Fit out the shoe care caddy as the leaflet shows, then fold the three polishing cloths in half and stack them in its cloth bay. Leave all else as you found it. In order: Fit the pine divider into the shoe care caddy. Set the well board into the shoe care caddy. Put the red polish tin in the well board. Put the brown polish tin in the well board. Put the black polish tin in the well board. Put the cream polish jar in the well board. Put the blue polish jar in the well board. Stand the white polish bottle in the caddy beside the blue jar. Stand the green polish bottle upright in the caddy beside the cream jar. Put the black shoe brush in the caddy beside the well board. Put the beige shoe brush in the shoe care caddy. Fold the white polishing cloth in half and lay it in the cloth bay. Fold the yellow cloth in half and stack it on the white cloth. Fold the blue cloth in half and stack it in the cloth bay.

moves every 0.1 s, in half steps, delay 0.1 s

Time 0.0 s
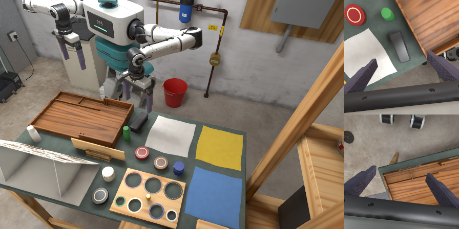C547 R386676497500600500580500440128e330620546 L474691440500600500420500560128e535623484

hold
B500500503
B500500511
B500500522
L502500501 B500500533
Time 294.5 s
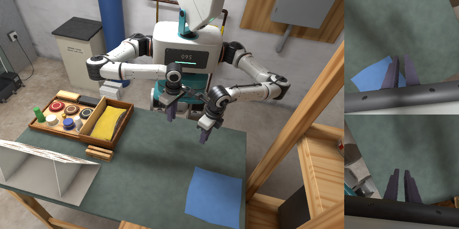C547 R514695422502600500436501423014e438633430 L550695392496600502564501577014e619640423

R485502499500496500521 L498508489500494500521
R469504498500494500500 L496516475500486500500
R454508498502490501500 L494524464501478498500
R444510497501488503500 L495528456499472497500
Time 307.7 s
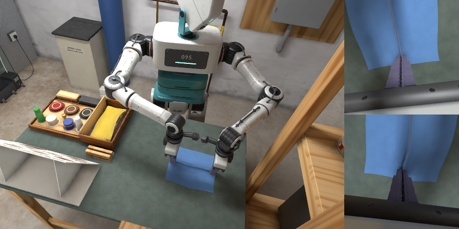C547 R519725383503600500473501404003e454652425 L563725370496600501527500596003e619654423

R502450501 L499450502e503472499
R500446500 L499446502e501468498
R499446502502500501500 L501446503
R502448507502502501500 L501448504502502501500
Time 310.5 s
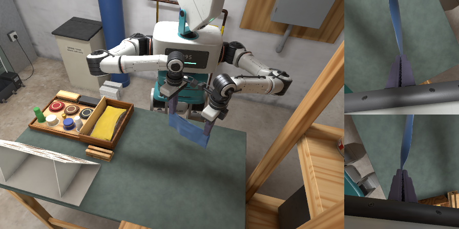C547 R515682422502600500438501422003e440628431 L551682393496600502562501578003e619634423

hold
hold
hold
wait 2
B500500496
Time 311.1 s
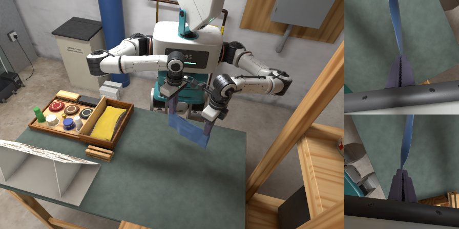C547 R515682422502600500438501422003e440628431 L551683393496600502562501578003e619634423

B500500487
B500500475
L498500499 B500500463
R497500501 L496500499 B500500452
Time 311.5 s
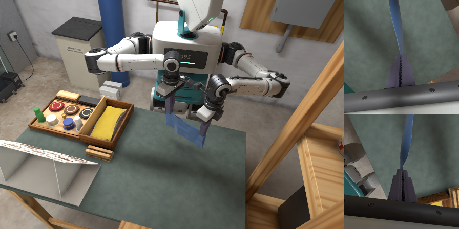C547 R510682423502600500434501425003e437628434 L545683392496600503566501575003e616634420

B500500444
B500500437
B500500431
B500500426
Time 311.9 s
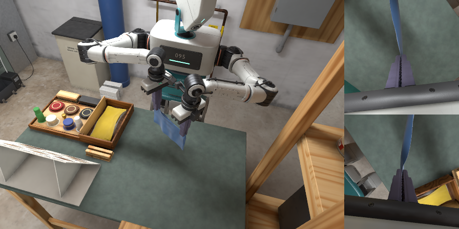C547 R495682428502600500421501438003e425628451 L523683391497600503579501562003e599634407

R498500499500502500500 B500500424
L499498502 B500500425
B500500427
L500500500 B500500430
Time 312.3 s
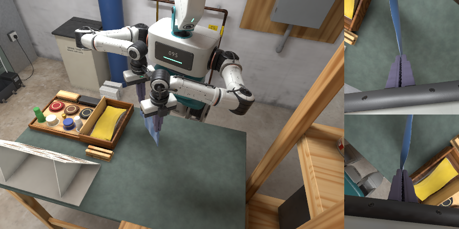C547 R476683439502600499409501459003e414628477 L495682396498600504591501542003e573634394

B500500435
B500500443
B500500452
B500500462
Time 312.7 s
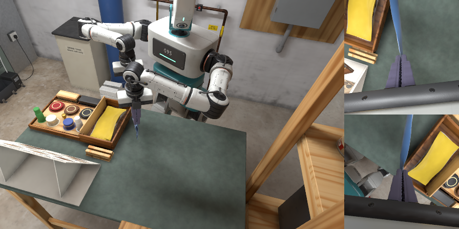C547 R464683450502600499403502477003e410628501 L474682405498600504597501523003e549634388

R503500499 L503500499 B500500473
B500500485
L503500499
R501500498500498500500
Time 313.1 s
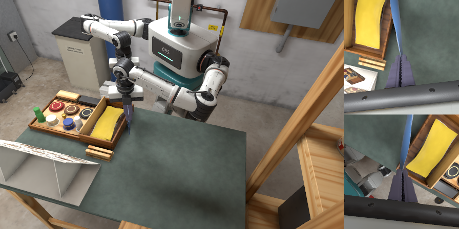C547 R460683455502600499401501485003e410628512 L467682410499600504599501516003e538634386

hold
hold
hold
hold
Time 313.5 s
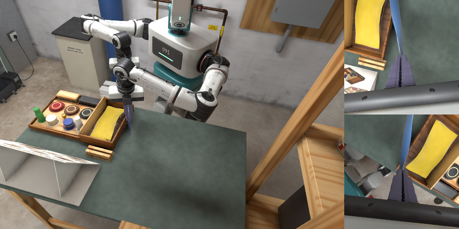C547 R460683455502600499401501483003e410628512 L467682409498600504599501517003e538634386

R493500502499502502500 L489500500499502502500
R483500505500506506500 L474500501500506506500
R474500508499510508500 L463500504499508508500
R469500508499510510500 L454500505499510510500
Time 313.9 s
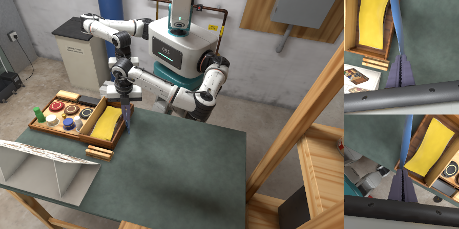C547 R458683456499600498401499486003e410628512 L464683410496600505599504514003e537635387

R468502508500510511500 L449498505498512512500
R468502508500510513500 L449498505498512512500
R466500507500510513500 L451500506498510512500
R468498508500512511500 L451500506500510513500
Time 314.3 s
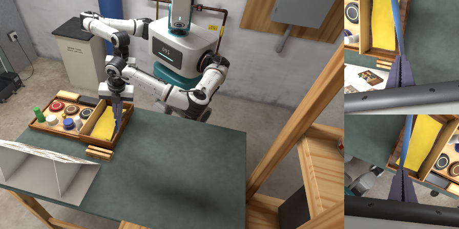C547 R450683457490599498401490494003e409626515 L453682411488599504599512505003e531635389

R468500506500512511500e502476511 L449500505500510513500
R468502506500510513500e504468514 L451500506500510511500
R470500506500510513500e503478510 L451502506500512513500
R473502505500512511500e502488505 L453502507500512513500
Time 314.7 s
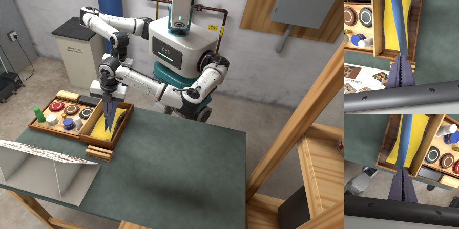C547 R443683459481598499402481502003e409622518 L442682412480598505598520498003e526636392

R473506505500512511500e501496503 L453504507500512511500
R470506506501510509500 L451504506500510511500
R468508506501510509500 L451506506499510508500
R468510506501512509500 L451508506499512508500
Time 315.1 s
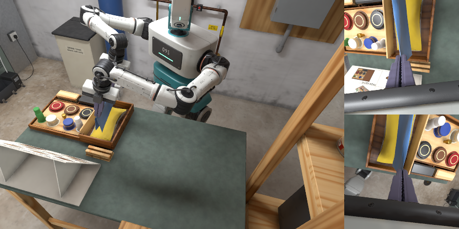C547 R437684460474597502404474511003e409621519 L431683414473596508595528489003e521638395

R471512504501512509500e504488501 L451512506501512509500
R473514503503512510500e506478502 L453514507501512509500
R475516504502510507500e504488501 L459516507501510509500
R479522505501506504500 L468522506500506506500
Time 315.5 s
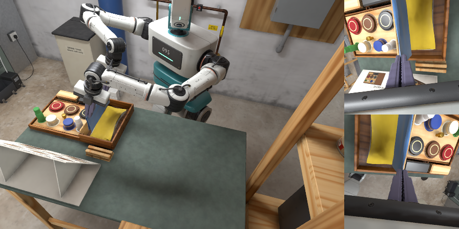C547 R430687461468595506407468519003e410619519 L420686415469594511592533481003e515640399

R483528505 L477528505
R488530504 L486528504499500502500
R493522502 L491522501
R497514501 L496514501
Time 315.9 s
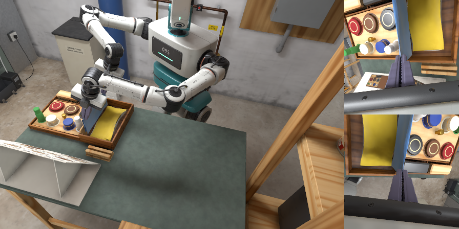C547 R427692462467594506408466520003e409621520 L416691416467594512591535479003e512643402

R497508501 L497506501
hold
L500500500
hold
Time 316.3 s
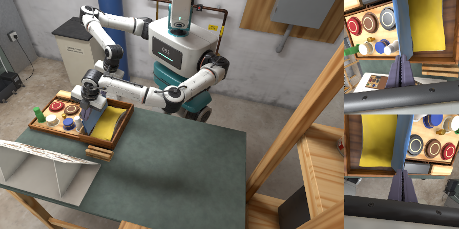C547 R427694462467594506408466520003e408622520 L415693417467593512591535479003e512644402

hold
hold
hold
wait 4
R502506501 L502506501
